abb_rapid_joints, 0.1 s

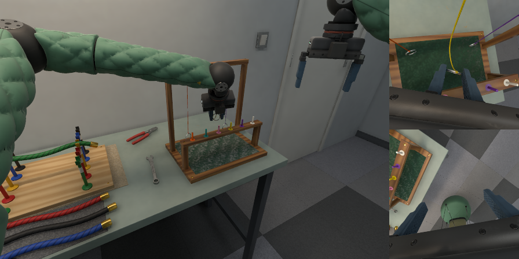R joints 97 36 -67 95 98 -115 63, 776 -148 327, 0 0 -100, 0 -100 0, 110. L joints 116 39 -114 107 -103 72 95, 844 158 155, 48 11 -87, 39 -91 10, 31. Torso joints 523. Camera 150 27 490, 83 26 -49, 30 -95 0
T_ROB_R: MoveAbsJ [96.6,35.5,-67.5,95.3,98.0,-115.5,62.5], vmax, fine, tool0;
T_ROB_R: g_MoveTo 110.0;
T_ROB_L: MoveAbsJ [116.1,38.8,-113.8,107.4,-103.2,72.2,95.5], vmax, fine, tool0;
T_ROB_L: g_MoveTo 30.9;
Set_torso [523.2];

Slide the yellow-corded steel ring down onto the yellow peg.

T_ROB_L: MoveAbsJ [115.3,37.2,-111.3,103.6,-94.1,75.0,96.2], vmax, fine, tool0;
T_ROB_L: g_MoveTo 26.1;
